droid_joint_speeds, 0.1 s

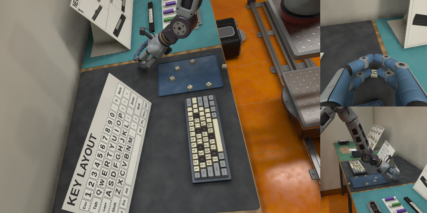R joints -19 39 117 45 -32 69, 942 121 52, 77 -14 -62, -18 -98 -1, 0, tips 18 -5 146, 18 7 146, -18 14 147, -18 -12 147. Torso joints 405. Base. Camera 736 840 731, 16 -57 -81, -98 3 -21

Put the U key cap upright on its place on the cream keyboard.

[-0.05, -0.14, 0.19, -0.65, 0.08, 0.30, 1.00, 0.000, 0.000, 0.000, 0.000, 0.000, 0.000, 0.000, 0.009, 0.003, 0.000, 0.000, 0.000, 0.000, 0.000, 0.000, 0.00]
